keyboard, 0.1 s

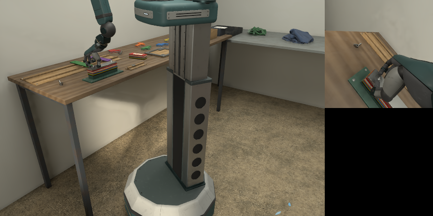R -378 412 1308, 0 100 0, -90 0 43, 11, tips 17 29 107, 18 64 108, 6 45 64. Base. Camera 1325, 0 45 89, 100 1 0

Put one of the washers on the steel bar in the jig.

> x3 thumb 0 -1 1 index 0 3 1
